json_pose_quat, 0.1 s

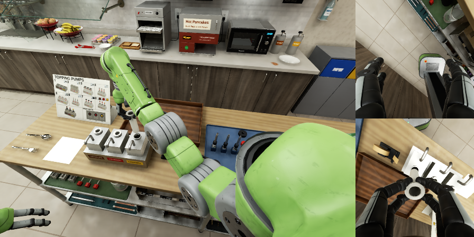R 643 -165 316, 0 0 -100, 24 97 0, 5, tips 19 -11 144, 18 10 144, -18 11 144, -18 -12 144. L 469 319 189, 0 0 -100, 0 -100 0, 126, tips 18 74 147, 18 -74 147, -18 -74 147, -18 74 147. Base. Head -35 45. Camera 101 -44 804, 58 -41 -71, -57 -82 0
{"right": {"position": [0.643, -0.165, 0.316], "rotation": [0.000, 0.119, 0.993, -0.001], "gripper": 0.005, "thumb": [0.019, -0.011, 0.144], "index": [0.018, 0.010, 0.144], "middle": [-0.018, 0.011, 0.144], "ring": [-0.018, -0.012, 0.144]}, "left": {"position": [0.469, 0.319, 0.189], "rotation": [0.001, -1.000, 0.001, 0.000], "gripper": 0.126, "thumb": [0.018, 0.074, 0.147], "index": [0.018, -0.074, 0.147], "middle": [-0.018, -0.074, 0.147], "ring": [-0.018, 0.074, 0.147]}, "base": [0.000, 0.000, 0.000], "head": [-0.611, 0.785]}

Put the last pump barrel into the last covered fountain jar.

{"right": {"position": [0.643, -0.164, 0.295], "rotation": [0.001, 0.117, 0.993, -0.001], "gripper": 0.000, "thumb": [0.018, -0.005, 0.141], "index": [0.018, -0.001, 0.140], "middle": [-0.018, -0.003, 0.138], "ring": [-0.018, 0.002, 0.138]}}
